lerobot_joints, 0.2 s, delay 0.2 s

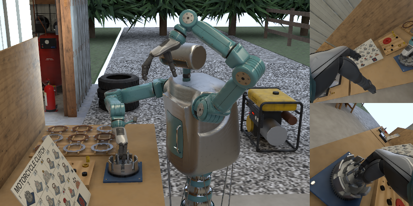R joints 85 21 -84 108 75 -56 6, 413 66 74, 0 4 -100, 17 98 4, 6, tips 15 32 125, 16 63 125, 7 44 70. L joints 22 130 42 101 -52 93 -145, 325 306 496, 0 0 -100, -100 0 0, 96, tips 15 12 123, 21 -106 124, 4 -106 125. Torso joints 273. Base. Camera 777 1563 776, -31 -91 -28, -95 33 0
{"right_j1.pos": 85.3, "right_j2.pos": 20.9, "right_j3.pos": -83.7, "right_j4.pos": 107.6, "right_j5.pos": 74.6, "right_j6.pos": -56.2, "right_j7.pos": 6.4, "right_grip.pos": 6, "right_thumb_x.pos": 15.2, "right_thumb_y.pos": 31.9, "right_thumb_z.pos": 124.7, "right_index_x.pos": 15.8, "right_index_y.pos": 62.7, "right_index_z.pos": 125.2, "right_middle_x.pos": 6.7, "right_middle_y.pos": 43.5, "right_middle_z.pos": 69.6, "left_j1.pos": 22.0, "left_j2.pos": 129.9, "left_j3.pos": 42.1, "left_j4.pos": 100.8, "left_j5.pos": -52.4, "left_j6.pos": 93.4, "left_j7.pos": -145.4, "left_grip.pos": 100, "left_thumb_x.pos": 15.2, "left_thumb_y.pos": 12.0, "left_thumb_z.pos": 123.1, "left_index_x.pos": 21.2, "left_index_y.pos": -105.6, "left_index_z.pos": 124.2, "left_middle_x.pos": 4.1, "left_middle_y.pos": -106.2, "left_middle_z.pos": 125.3, "t1.pos": 273.5, "forward.pos": 0.0, "left.pos": 0.0, "turn_left.pos": 0.0}

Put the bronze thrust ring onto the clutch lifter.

{"right_j1.pos": 87.7, "right_j2.pos": 20.7, "right_j3.pos": -81.7, "right_j4.pos": 108.1, "right_j5.pos": 77.2, "right_j6.pos": -58.4, "right_j7.pos": 6.9, "right_grip.pos": 7, "right_thumb_x.pos": 15.3, "right_thumb_y.pos": 31.6, "right_thumb_z.pos": 124.7, "right_index_x.pos": 15.7, "right_index_y.pos": 62.6, "right_index_z.pos": 125.1, "right_middle_x.pos": 5.7, "right_middle_y.pos": 43.6, "right_middle_z.pos": 72.4, "left_j1.pos": 22.0, "left_j2.pos": 129.9, "left_j3.pos": 42.1, "left_j4.pos": 100.8, "left_j5.pos": -52.4, "left_j6.pos": 93.4, "left_j7.pos": -145.4, "left_grip.pos": 100, "left_thumb_x.pos": 15.1, "left_thumb_y.pos": 12.0, "left_thumb_z.pos": 123.1, "left_index_x.pos": 21.2, "left_index_y.pos": -105.6, "left_index_z.pos": 124.2, "left_middle_x.pos": 4.1, "left_middle_y.pos": -106.2, "left_middle_z.pos": 125.3, "t1.pos": 273.5, "forward.pos": 0.0, "left.pos": 0.0, "turn_left.pos": 0.0}
